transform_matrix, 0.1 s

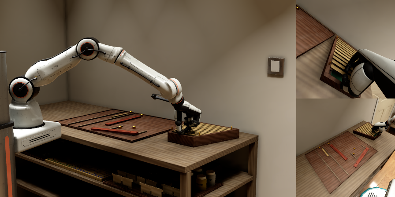R 512 -618 866, 7 -1 -100, 97 -23 7, 1, tips 24 50 155, 26 80 157, 9 64 89, -15 61 79, -31 59 72. Base. Camera -1377 -1425 1414, 87 47 -18, 47 -88 0
matrix: 0.228 0.971 0.066 0.512 0.974 -0.228 -0.009 -0.618 0.006 0.067 -0.998 0.866; gripper: 0.001; thumb: 0.024 0.050 0.155; index: 0.026 0.080 0.157; middle: 0.009 0.064 0.089; ring: -0.015 0.061 0.079; little: -0.031 0.059 0.072
base: 0.000 0.000 0.000

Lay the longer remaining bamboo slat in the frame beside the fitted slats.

matrix: 0.228 0.971 0.065 0.512 0.974 -0.228 -0.009 -0.618 0.006 0.066 -0.998 0.866; gripper: 0.005; thumb: 0.024 0.047 0.155; index: 0.026 0.084 0.157; ring: -0.015 0.062 0.079
